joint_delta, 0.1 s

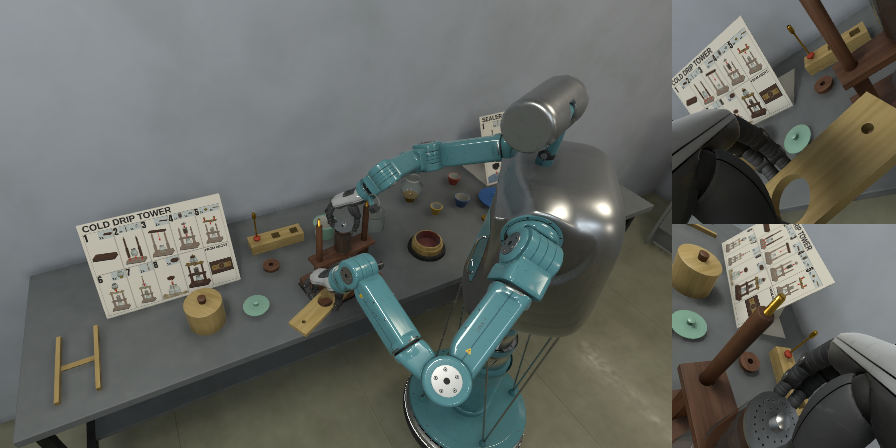R joints 74 4 -70 90 31 -97 71, 523 40 264, 0 0 -100, 100 0 0, 51, tips 15 12 125, 21 78 125, 4 78 125. L joints 31 54 -22 116 51 -75 18, 482 292 222, 0 0 -100, -95 31 0, 53, tips 15 -12 124, 21 -80 126, 4 -80 125. Torso joints 351. Base. Camera 223 960 1104, 25 -71 -65, -94 -35 2

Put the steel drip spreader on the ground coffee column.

R489498495485496513496485t501513499i499492499m500495499 L500500500501500500500485t501483498i499510499m500506499
